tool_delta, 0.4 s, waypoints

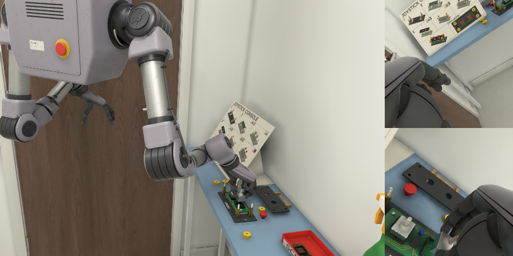R 213 612 1031, 0 100 -1, 97 0 22, 21, tips 15 28 124, 22 63 125, 5 64 125, -12 42 56, -28 40 52. L -373 465 1307, 0 100 0, -94 0 -34, 96, tips 15 12 123, 26 -105 124, 5 -106 125, -16 -106 122, -40 -102 103. Base. Camera 1484, 2 34 94, 100 -6 0

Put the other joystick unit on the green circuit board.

R501500516500500500485t502516496i499490497m500493497r500500500l500500500 L501500500500500500500 B500500500
